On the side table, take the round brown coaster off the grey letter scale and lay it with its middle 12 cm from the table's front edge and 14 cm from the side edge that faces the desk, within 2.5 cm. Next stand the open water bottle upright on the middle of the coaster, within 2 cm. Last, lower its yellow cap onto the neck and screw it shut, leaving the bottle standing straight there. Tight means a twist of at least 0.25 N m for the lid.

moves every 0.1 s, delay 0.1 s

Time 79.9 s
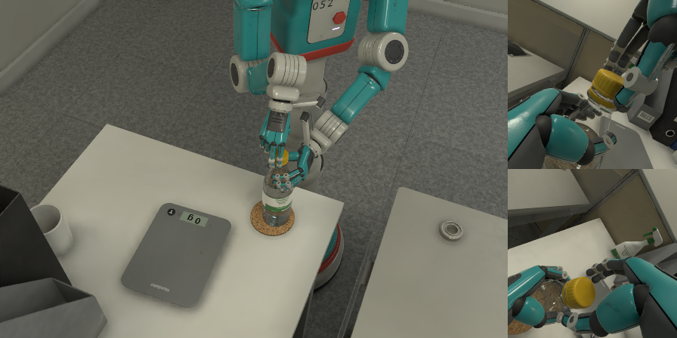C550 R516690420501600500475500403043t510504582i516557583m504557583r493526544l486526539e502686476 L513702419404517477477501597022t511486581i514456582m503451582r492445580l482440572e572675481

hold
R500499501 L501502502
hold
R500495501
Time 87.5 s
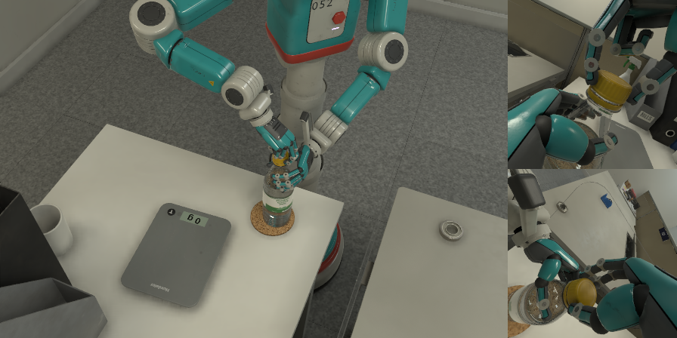C550 R516690420500600500584500446022t511513582i521545583m502546583r494529537l486527534e458642457 L513702419404517477477501597023t512487582i514457582m503451582r492444580l483439571e572675481

R500500502500530501500t504529488
R501500501500539501500i494484494e504510497
R500499501499544500500t506530487i495483494
R500499500499543500500t509531486m500481491
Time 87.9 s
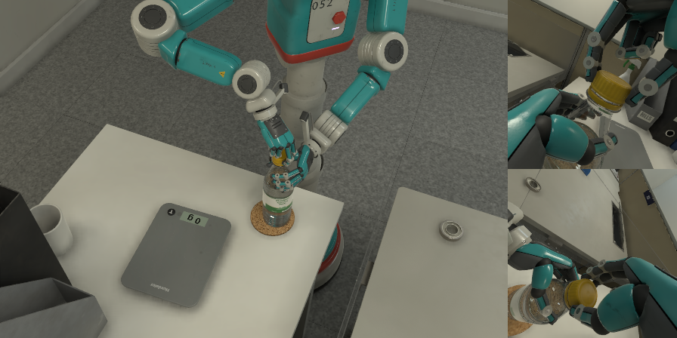C550 R517690420499600501557501418023t507513582i517546583m503548583r494529537l486527534e459644457 L513702419404517477477501597023t512487582i514456582m503451582r492444580l483438571e572675481

R499499501500537500500t512534483i497481492m500479490 Lt498471489l498508502
R499499501500528500500t513534483i498481493
R499500501500517501500 Lt498473490i499506498m500509497r500507499
R499499502500507501500t514535482m500479489 Lt498474491i500505499
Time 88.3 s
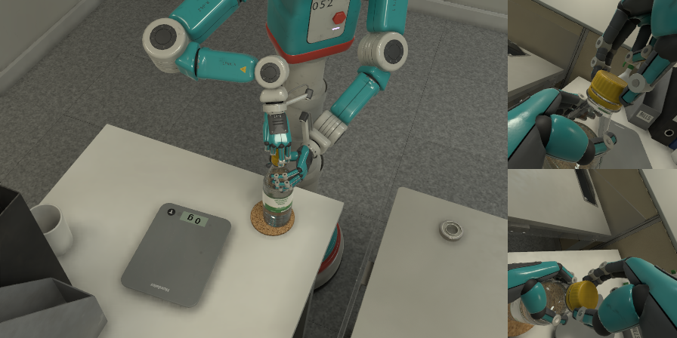C550 R517690420500600500510500401023t505513582i516545583m503548583r494529537l486527534e464653454 L513702419404517478478501598021t511486581i514457582m503452582r492445580l483439571e572675481

Rt514534483i494481492m501481490 Lt498476492i500504499m500508497l498509502
Rt513531486m501482492
Rt513529487i492482492m499483492
R501499501500507500500t513527489i493483493m498485494 Lt498473490l498509502
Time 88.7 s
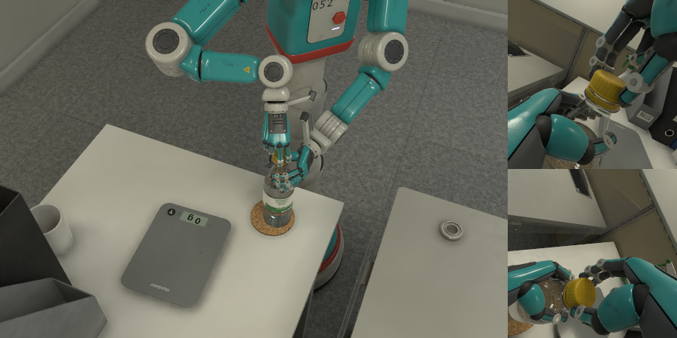C550 R516690420500600500504500400023t508513582i521545583m506547583r494529537l486527534e464654454 L513702419404517478478501597021t511486581i515458582m504452582r492445580l482439571e572675481

R500500501500518500500i495484494 Lt499471488i499506498m500508497r500507499
R500499502500520500500t511534484i499481493m499484492 Lr500507499l498510502
R501499502500512500500t511535483i497480492 Lt499473489r500508499
Lm499507497l498511502
